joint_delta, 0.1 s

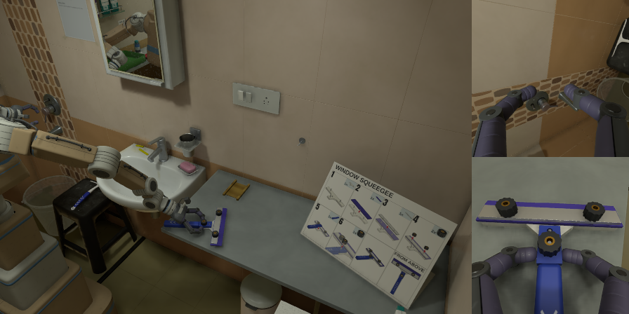R joints 55 56 -122 51 -17 -38 -102, 355 -762 8, 30 -76 -57, -93 -37 0, 26, tips 0 -23 129, 0 20 130. L joints 49 51 -76 131 -6 -84 95, 466 253 222, 84 9 -53, -52 -13 -85, 35, tips 0 26 146, 0 -26 147. Torso joints 607. Base. Camera -526 -1339 1076, 74 36 -57, 44 -90 -1

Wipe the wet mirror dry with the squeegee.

R509508499513497495497484t500505498i500495497 L500500500500500500500499t500500500i500500500 B500500500
